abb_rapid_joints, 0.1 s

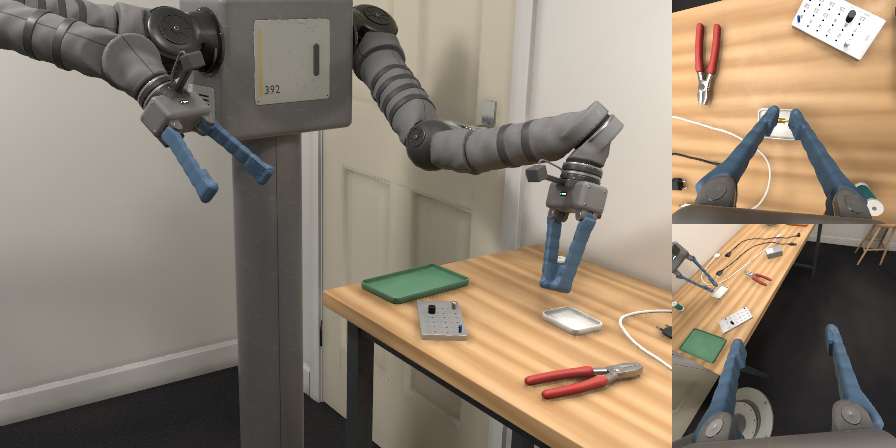R joints 34 105 -43 140 73 -33 -137, 460 -343 250, 71 30 -64, 41 -91 3, 124. L joints 54 -16 22 58 42 -129 113, 695 100 68, 10 -37 -92, -93 30 -22, 16. Camera 1452 -921 522, -76 58 -28, 61 80 0
T_ROB_R: MoveAbsJ [33.6,105.5,-42.6,139.9,72.6,-33.4,-137.2], vmax, fine, tool0;
T_ROB_R: g_MoveTo 124.0;
T_ROB_L: MoveAbsJ [53.9,-15.6,21.5,57.7,42.1,-129.2,112.8], vmax, fine, tool0;
T_ROB_L: g_MoveTo 16.0;

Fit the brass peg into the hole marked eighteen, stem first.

T_ROB_R: MoveAbsJ [33.6,105.5,-42.6,139.9,72.5,-33.4,-137.1], vmax, fine, tool0;
T_ROB_L: MoveAbsJ [50.3,-15.0,14.0,63.1,49.4,-134.6,109.1], vmax, fine, tool0;
T_ROB_L: g_MoveTo 12.3;
